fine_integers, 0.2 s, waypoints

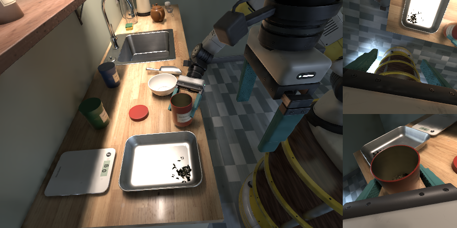R 672 -193 990, 42 76 -50, 87 -49 0, 85. L 546 82 1242, 0 0 -100, 0 -100 0, 110. Camera 685 286 1487, 4 -68 -73, -100 3 -9
67189,-19306,98964,-20300,-11876,-11743,8492,54593,8202,124221,-31408,7,27,11000

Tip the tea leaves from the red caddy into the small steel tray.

67356,-18350,101972,-20291,-11505,-11592,7512,54574,8214,124227,-31417,8,8,11000
